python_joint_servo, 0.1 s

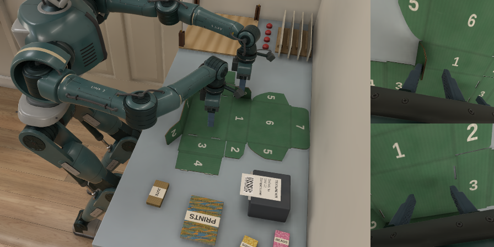R joints 88 19 -94 74 -91 85 59, 537 -77 55, 0 1 -100, -6 -100 -1, 71. L joints 91 -6 -109 19 -65 83 18, 636 49 78, -1 -12 -99, -9 -99 12, 42. Torso joints 328. Base. Camera 542 -1019 995, -7 69 -72, 99 11 0
right.servo_j([1.528, 0.335, -1.633, 1.293, -1.584, 1.479, 1.023])
right.gripper.move(0.071)
left.servo_j([1.596, -0.105, -1.906, 0.332, -1.131, 1.447, 0.321])
left.gripper.move(0.042)
torso.move(0.328)
base.move(0.000, 0.000, 0.000)

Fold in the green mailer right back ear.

right.servo_j([1.541, 0.372, -1.628, 1.281, -1.570, 1.500, 0.989])
right.gripper.move(0.036)
left.servo_j([1.669, -0.011, -1.953, 0.578, -1.136, 1.398, 0.457])
left.gripper.move(0.078)
